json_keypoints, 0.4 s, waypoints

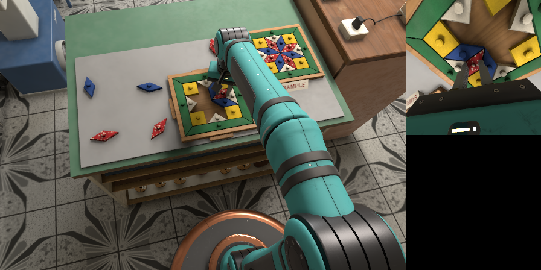R 628 -28 40, 0 0 -100, 41 91 0, 24. Base. Camera 147 191 815, 39 -14 -91, -22 -97 5
{"arm": {"points": [628.9, -27.8, 160.1, 619.3, -48.2, 40.2, 637.5, -7.7, 40.0]}, "base": [0.0, 0.0, 0.000]}

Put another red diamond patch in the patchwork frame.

{"arm": {"points": [653.7, -30.7, 192.0, 643.4, -54.6, 72.1, 663.2, -7.2, 71.9]}, "base": [0.1, 0.2, 0.000]}
